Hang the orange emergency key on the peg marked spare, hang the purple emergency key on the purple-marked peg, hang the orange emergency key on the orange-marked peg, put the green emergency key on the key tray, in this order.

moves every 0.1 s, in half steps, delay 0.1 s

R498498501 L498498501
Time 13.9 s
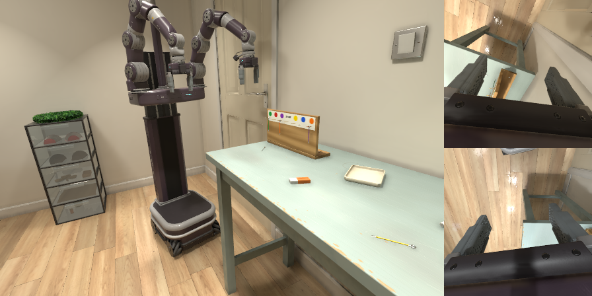C517 R449515541500600500580500560094e404412568 L537512571500600500580500559094e491420610

B501498500
B505493500
B510487500
B515479500
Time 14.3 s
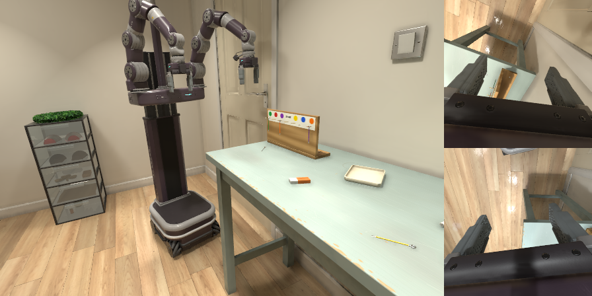C517 R449515539500600499580500560094e403412564 L536512569500600499580501559094e490420606

B519473500
B524466500
B528461500
B532455501
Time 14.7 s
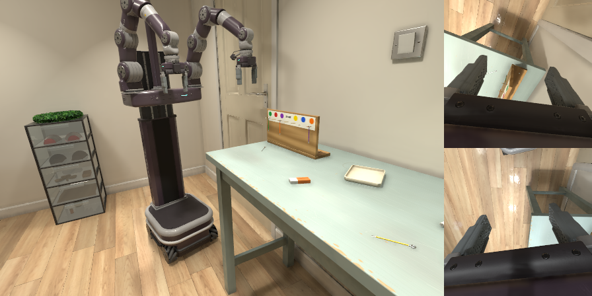C517 R443515523500600500580500559094e397412549 L531512552500600499580500559094e485420591

B535450501
B537447500
B539444500
B541441500
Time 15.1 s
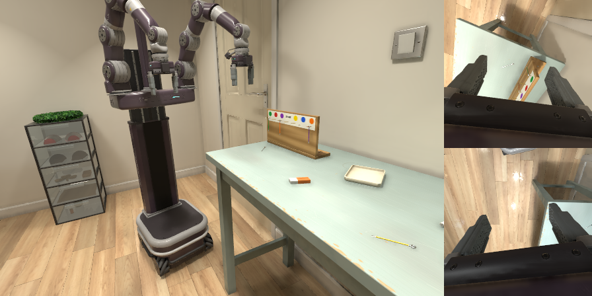C517 R435515497500600500580500560094e389412524 L523512527500600499580500560094e477420566

B542440500
B543439500
B543440501
B542441501
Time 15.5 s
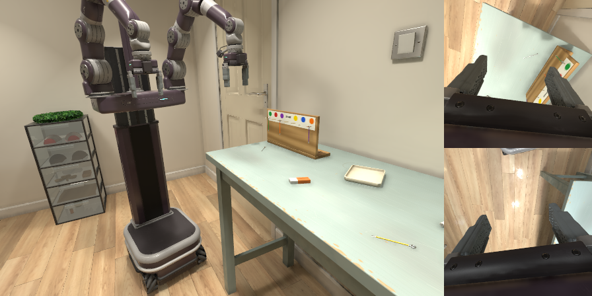C517 R426515468500600500580500560094e380412495 L513512498500600500580500560094e467420537

B541442500
B538446500
B536449500
B533454500
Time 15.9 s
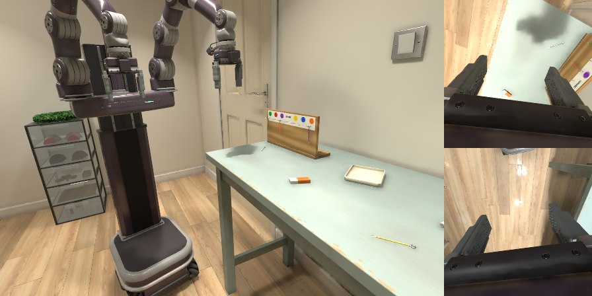C517 R417515441500600500580500560094e371412468 L504512471500600500580500560094e458420510

B529458500
B525464500
B521469500
B517476500
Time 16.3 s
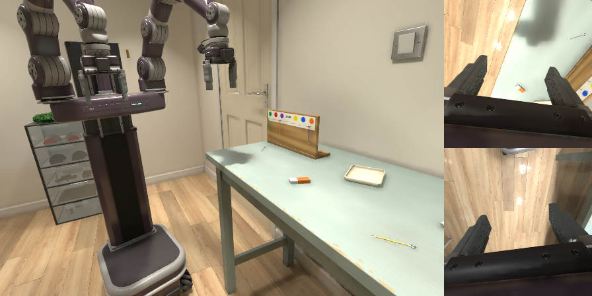C517 R411515423501600500580500560094e365412450 L498512453500600500580500560094e452420492

B512483500
B507491500
hold
hold
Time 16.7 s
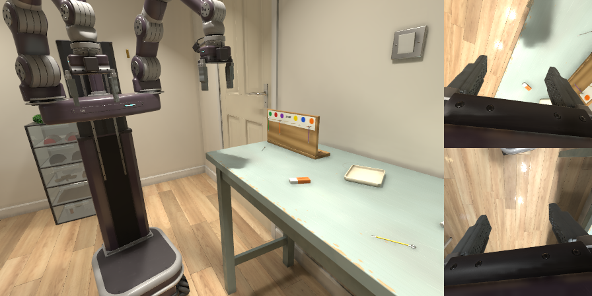C517 R409515417501600500580500560094e363412444 L497512447500600500580500560094e451420486

hold
hold
hold
hold
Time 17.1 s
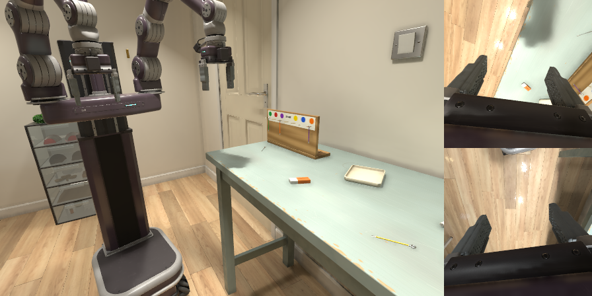C517 R410515418500600500580500560094e364412444 L497512448500600500580500560094e451420486

hold
hold
hold
L499500498499498498500
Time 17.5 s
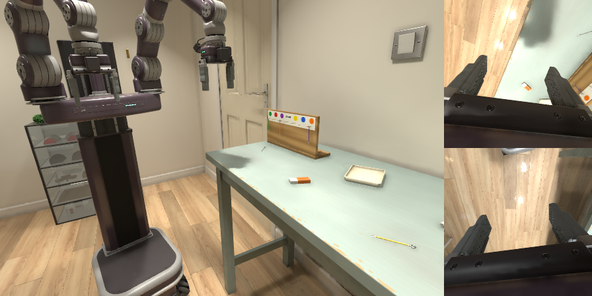C517 R409515418500600500580500560094e364412444 L497512448500600500580500560094e451420486

L505504491495490498500
L512508482489476496500
L522514471482460493500
L532518460474446492500
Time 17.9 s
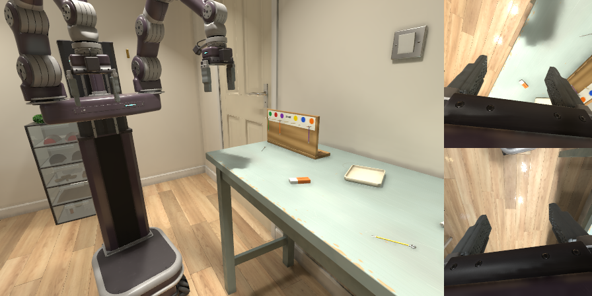C517 R410515418500600500580500560094e364412444 L500514444503600493569503572094e452421486

L543520453467432490500
Re500498500 L554522450461418491500e514524496
Re502498499 L565520450453406492500e514530498
Re502498499 L577516457445396494500e514530498
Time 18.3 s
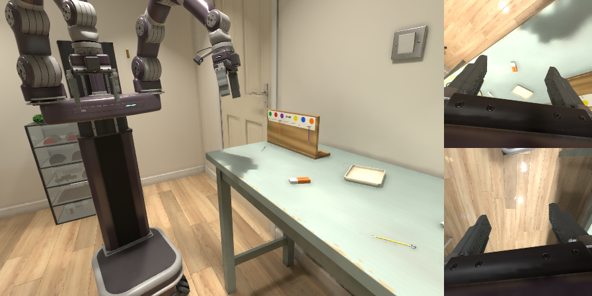C517 R409515418500600500580500560094e364412444 L511519434518595473521523595094e455425485

Re502496499 L587510470439384496500e515530500
Re502496499 L595508489431378497500e515534500
Re502496499 L600502509424374496500e513538501
L600500535420374496500
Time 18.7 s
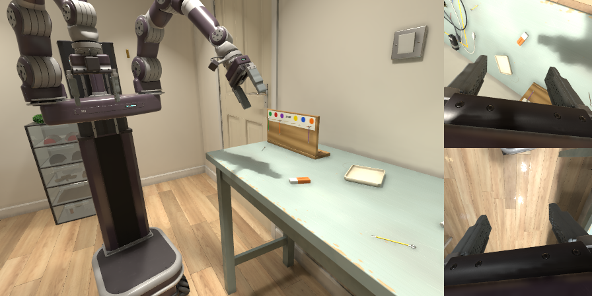C517 R410515418500600500580500560094e364412444 L531521430549578461449562559094e459432484

L596496559413374495500
L583494584410380489500
L568492605410384483500
L551492622413392477500
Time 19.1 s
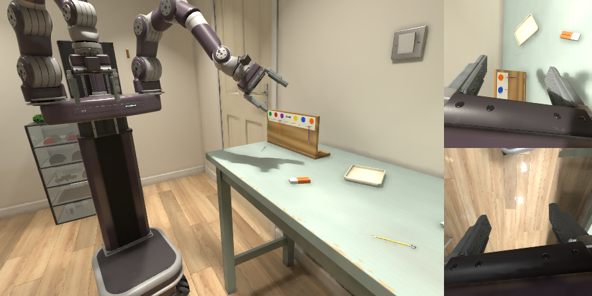C517 R410515418500600500580500560094e364412444 L549521446582553477442571460094e460441486

L531492631417400471500
L512492632426412465500
L496490626433422462500
Re500498500 L484490618441432460500e497538508
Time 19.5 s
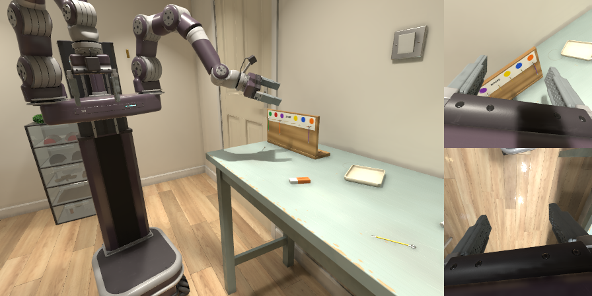C517 R410515418500600500580500560094e364412444 L554520472595530511499538407094e461449488

Re502498499 L476490604453444462500e494536507
Re502496499 L472490585465456465500e496528506
L474490564475466472500e497520503
L479492546482476479500
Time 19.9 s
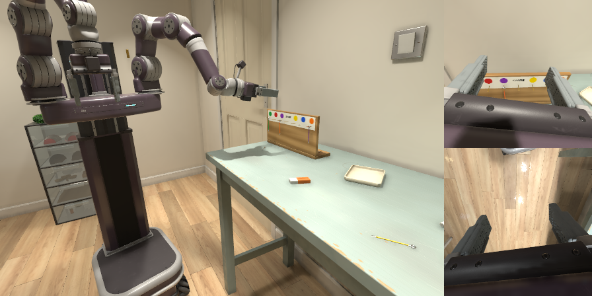C517 R410515418500600500580500560094e364411444 L549518490592514536535506407094e460454489

L485494526490486487500
hold
L495498504
hold
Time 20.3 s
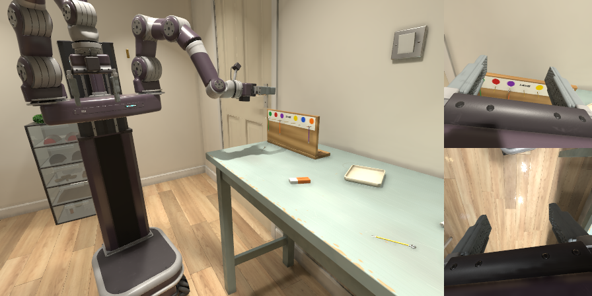C517 R410515418500600500580500560094e364412444 L547518494591511541541500409094e460456490

hold
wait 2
L496496500
L496494500
hold
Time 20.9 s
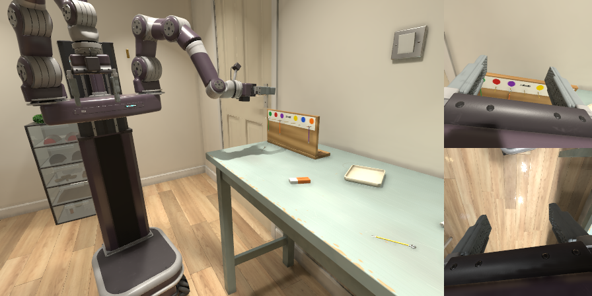C517 R410515418500600500580500560094e364412444 L547517494591511541541500409094e459455490

hold
L496498502
hold
R498502501 L496500502
R496512502e500514500 L498510501e500512500
R496526502e500528500 L498526501e500528500
R496540502e500540500 L498540501e500540500
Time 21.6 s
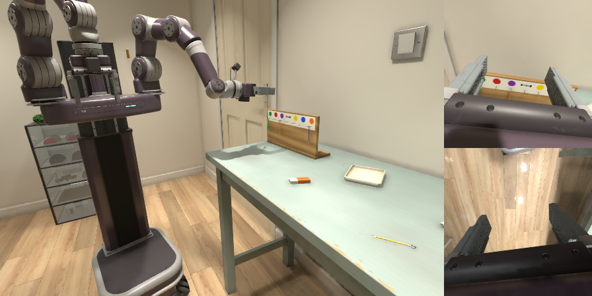C517 R410517418500600500580500560094e364414444 L547519494591511541541500409094e460458490

R498550501e505544498 L497548499e502548499
R497550499e505546498 L496550500e502548499
R497542499e500544500 L496542502e500542500
R496542502e500544500 L496542502e500544500
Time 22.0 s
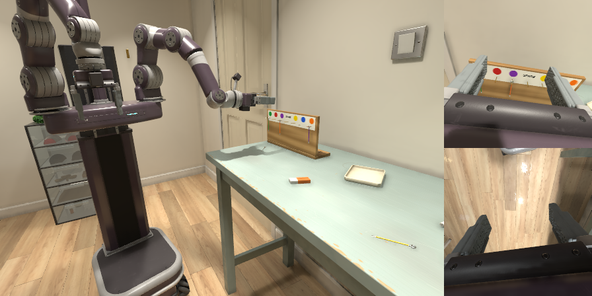C517 R410528417500600500580500560094e365424443 L547530494591511541541500409094e460468489

R496542502e500544500 L498540501e500544500
R498542501e500544500 L498540501e500542500
R498542501e500544500 L498540501e500542500
R498542501e500542500 L498540501e498542501
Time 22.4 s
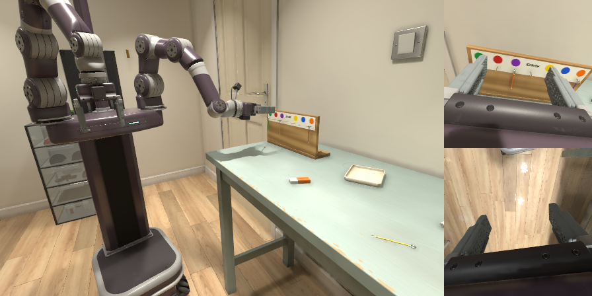C517 R410537418500600500580500560094e365433443 L547539494591511541541500409094e460477489

R498540501e500542500 L496538502e498542501
R498538501e498542501 L496538502e498540501
R498536501e496542502 L497536499e498540501
R497526499e493538503 L497526499e496532502
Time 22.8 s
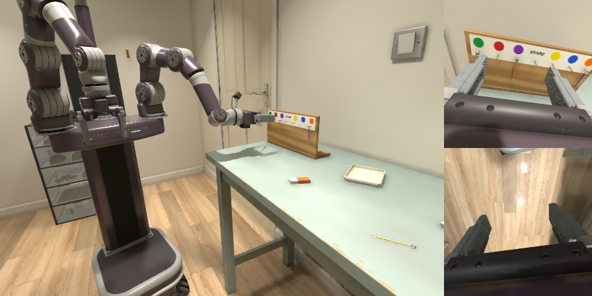C517 R410545418500600500580500560094e365442443 L547548494591511541541500409094e460486490

R497512499e495522502 L498512501
R496502502
L498496501
hold
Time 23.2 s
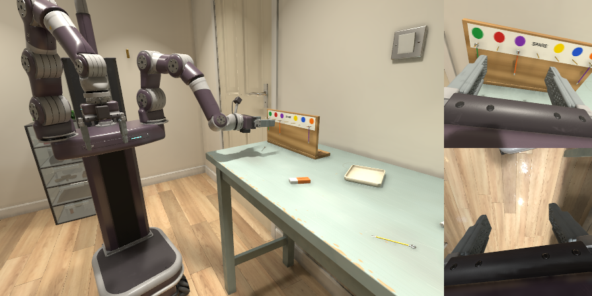C517 R410548418500600500580500560094e364444444 L547550494591511541541500409094e459488490

hold
L503504503500500500460
L510510509500500500460
L524522516500500500460
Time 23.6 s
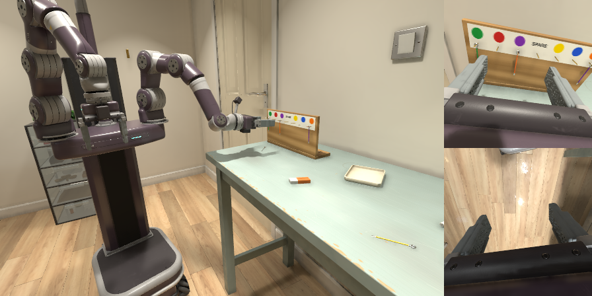C517 R410548418500600500580500560094e364444444 L548551494591511541541500409064e461489490

L537530521500500500470
L543536523
L541534524
L530524518
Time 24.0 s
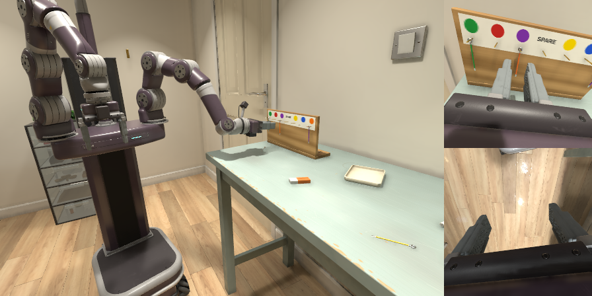C517 R410548418500600500580500560094e364444444 L556558498590511541541500409023e467497491

L516514512
L505506507
hold
hold
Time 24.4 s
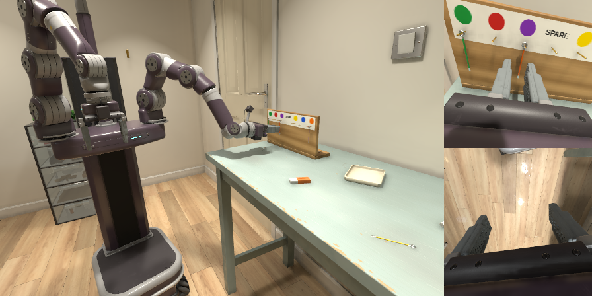C517 R410548418500600500580500560094e364444444 L560561500591511541541500409023e469499492

L508498503500500500497
L518498505500500500496
L520498506500500500497
L514498507
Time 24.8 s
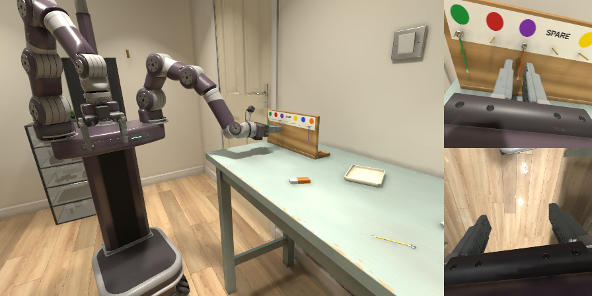C517 R410548418500600500580500560094e364444444 L562561501591511541541500409017e471500493

L506496504500500500497
L503496501
hold
hold
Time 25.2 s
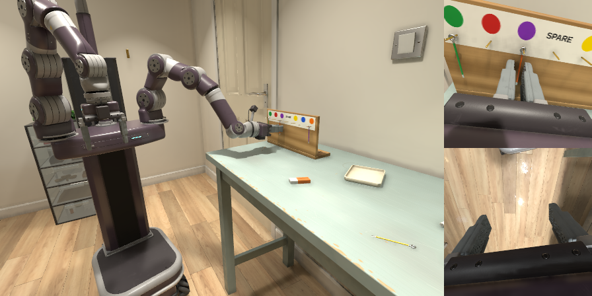C517 R410548418500600500580500560094e364444444 L564561501590511541541500409014e472501493

hold
L496498502500500500497
L496498502500500500496
L498498501499500498497
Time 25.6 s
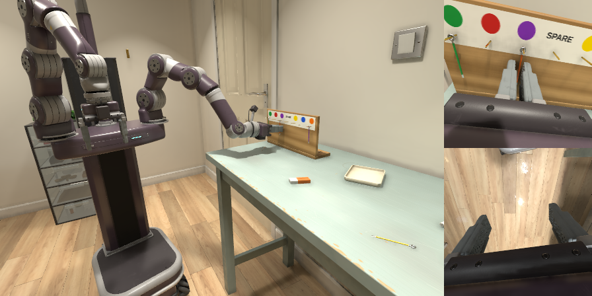C517 R410548418500600500580500560094e364444444 L564561502590511541541501409010e472501493

hold
L497496499500500500497
hold
hold
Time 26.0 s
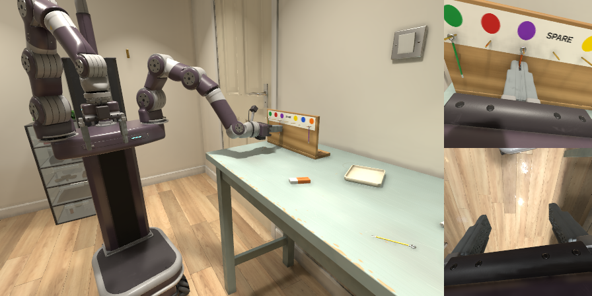C517 R410548418500600500580500560094e364444444 L564561501591511541541500409001e472501493

L498498501
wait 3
L493496499
L487494495
L479494492
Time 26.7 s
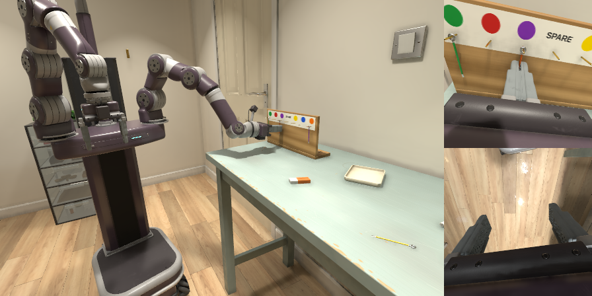C517 R410548418500600500580500560094e364444444 L563561501590511541541500409001e471500493

L472492486
L466492478
L468492468
L493494455
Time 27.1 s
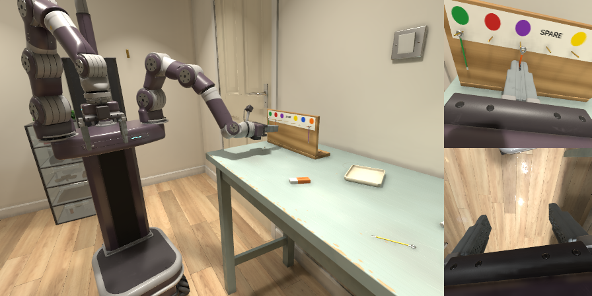C517 R410548418500600500580500560094e364444444 L557560497591511541541500409001e468498490

L520496445
L531500460
L526500484
L513498499
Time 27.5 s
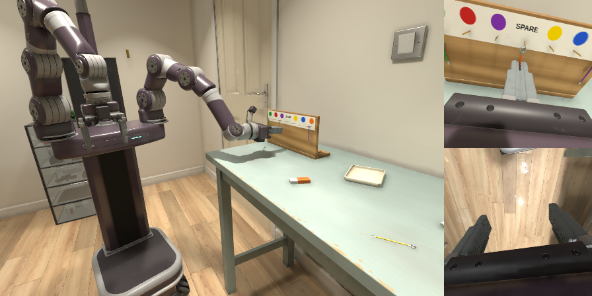C517 R410548418500600500580500560094e364444444 L563560489590511542542501409001e470501486

L503496501
hold
hold
hold
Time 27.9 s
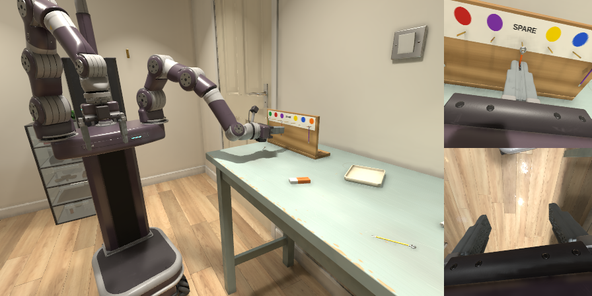C517 R410548418500600500580500560094e364444444 L563560489590511541541500409001e471502486

hold
L502496504
L506496504
L506498504
L506500504
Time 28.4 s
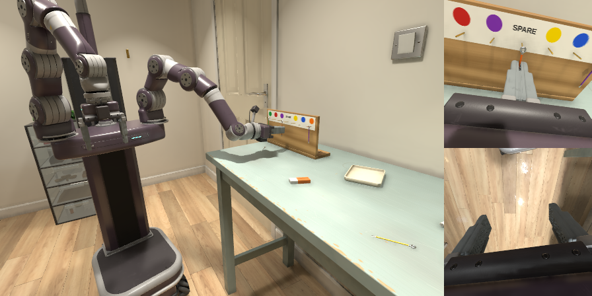C517 R410548418500600500580500560094e364444444 L564560489590511541541500409001e471502486

L507500506
L507498506
L509498505
L510500507
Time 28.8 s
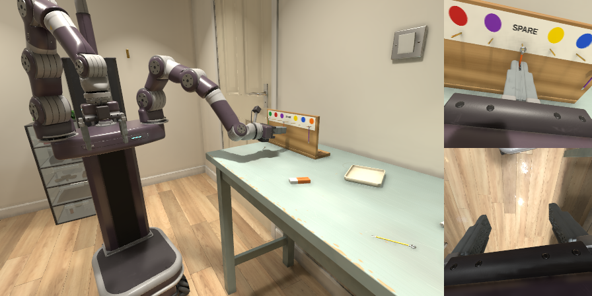C517 R410548418500600500580500560094e364444444 L566560490590511541541500409001e472503487

L510500507
L509500505
hold
hold
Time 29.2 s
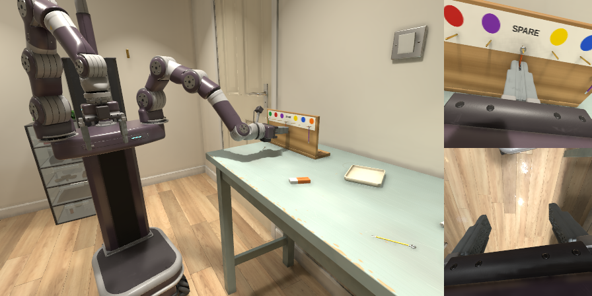C517 R410548418500600500580500560094e364444444 L569561491590511541541500409001e474504487

hold
L498496501500500500523
hold
hold
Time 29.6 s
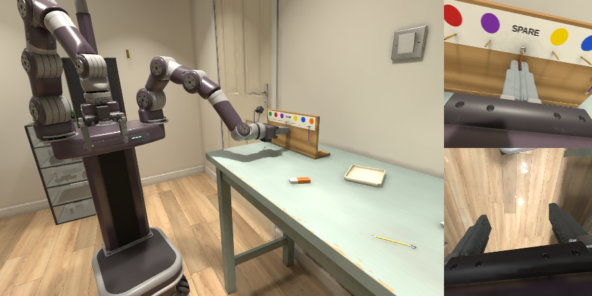C517 R410548418500600500580500560094e364444444 L569561491590511541541500409024e474504487

hold
hold
hold
L487498495
L475498489
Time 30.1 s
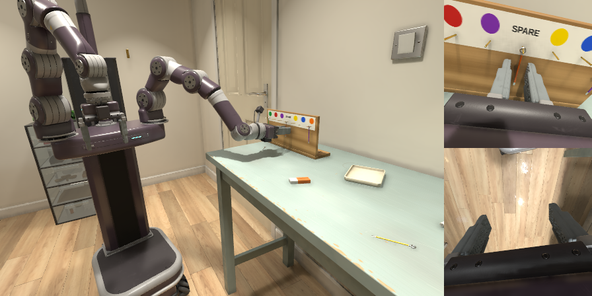C517 R410548418500600500580500560094e364444444 L568561491590511541541500409024e473504487

L466496478
L469496464
L492498442
L521498423
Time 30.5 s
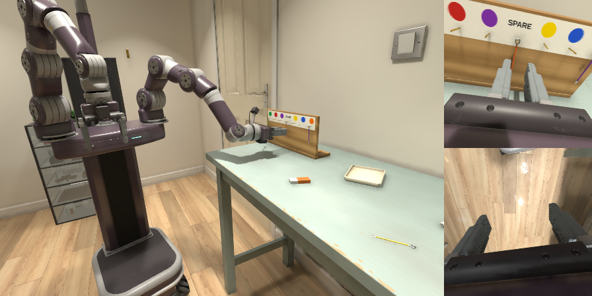C517 R409548418500600500580500560094e364444444 L564561483590511541541500409024e471504483

L539498411
L542496407
L541496414
L540496426
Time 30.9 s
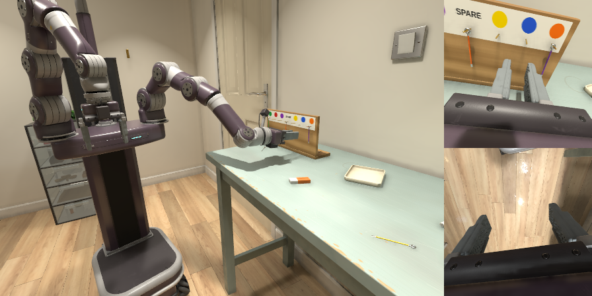C517 R410548418500600500580500560094e364444444 L572561465590511542542500409024e475513473

L535496456
L527496486
L513496501
hold
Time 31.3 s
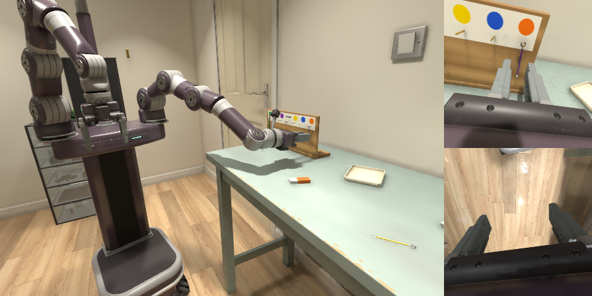C517 R410548418500600500580500560094e364444444 L578561460590512542542500409024e477520470

hold
L498496501
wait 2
L509496505499500498497
L517496508499500498496
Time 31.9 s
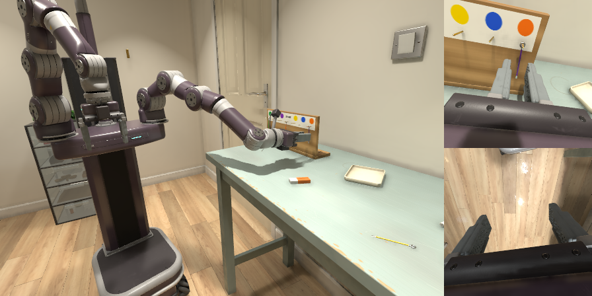C517 R410548418500600500580500560094e364444444 L578561459590511541541500409023e478520471

L517498510500500500497
L512498508
L506498504500500500497
L503496501
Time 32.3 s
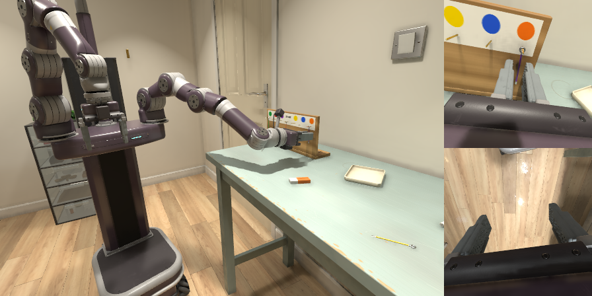C517 R410548418500600500580500560094e364444444 L582561461590511541542500409015e479522472

hold
hold
L496498502500500500497
L496496502500500500496
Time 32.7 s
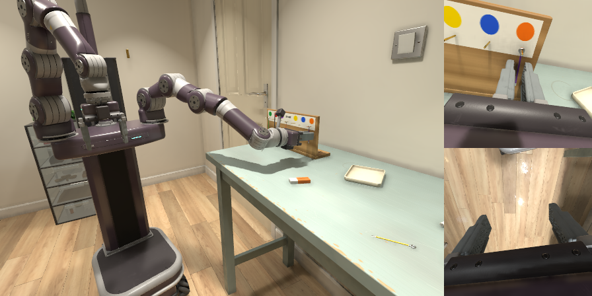C517 R410548418500600500580500560094e364444444 L583561461590511541542500409012e480522472

L496496502500500500497
hold
L498498501500500500497
hold
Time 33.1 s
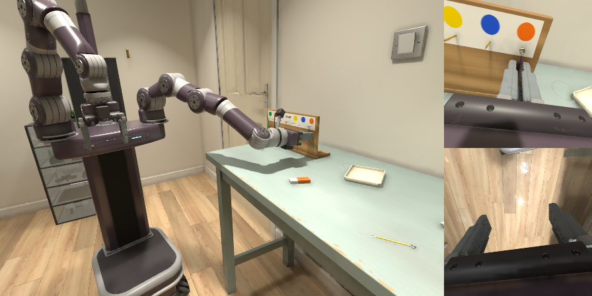C517 R410548418500600500580500560094e364444444 L583561461590512541542500409002e480522472

L498496501500500500497
hold
hold
L496498502
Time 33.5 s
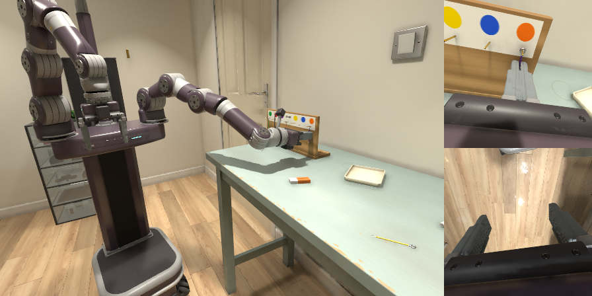C517 R410548418500600500580500560094e364444444 L583561461590512541542500409001e480522472

hold
L496496500
L493494499
L489494496
L479492492
L468492488
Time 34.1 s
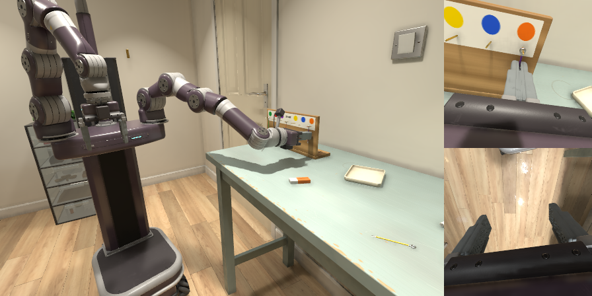C517 R410548418500600500580500560094e364444444 L581560461590512541542500409001e478520471

L455490487
L447490495
L447492530
L449496568
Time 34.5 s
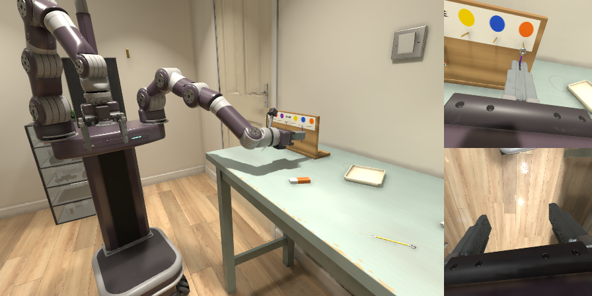C517 R410548418500600500580500560094e364444444 L572559459591511541541500409001e474513471

L451498593
L453498602
L454498605
L456498604
